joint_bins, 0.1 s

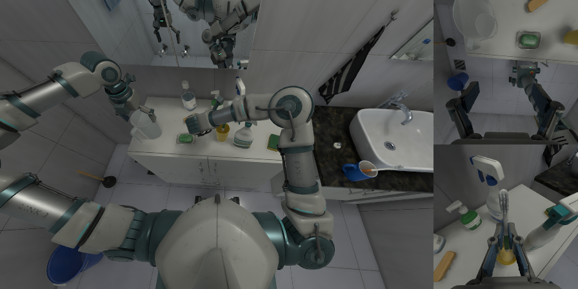R joints 128 -5 -123 99 -100 93 -44, 529 -31 1062, 65 -54 -53, -65 -76 0, 9. L joints -18 133 35 107 129 -85 36, 418 309 1160, 0 0 -100, 0 -100 0, 96. Torso joints 342. Base. Camera 80 5 1625, 45 1 -89, 2 -100 0

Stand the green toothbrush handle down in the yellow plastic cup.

125 124 123 128 127 124 134 0 129 128 128 128 128 127 128 255 127 128 128 128
